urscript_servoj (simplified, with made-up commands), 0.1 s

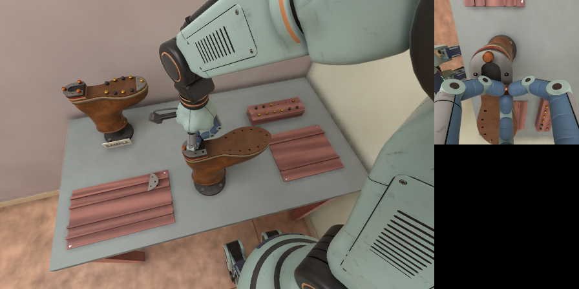R joints -26 5 119 -4 50 59, 338 167 269, 0 1 -100, 87 -50 -1, 6, tips 0 -11 132, 9 6 132, -11 5 132. Torso joints 270. Base. Head -14 60. Camera 37 194 747, 49 -12 -86, -24 -97 0
servoj([-0.4543, 0.0813, 2.0698, -0.0726, 0.8653, 1.0212])
rq_move(244)
set_thumb([0.000, -0.011, 0.132])
set_index([0.009, 0.006, 0.132])
set_middle([-0.011, 0.005, 0.132])
set_torso([0.270])
set_base([0.000, 0.000, 0.0000])
set_head([-0.2456, 1.0435])

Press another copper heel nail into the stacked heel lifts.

servoj([-0.4529, 0.0993, 2.0776, -0.0741, 0.8416, 1.0223])
rq_move(230)
set_thumb([-0.001, 0.009, 0.113])
set_index([-0.015, -0.013, 0.102])
set_middle([0.018, -0.007, 0.101])
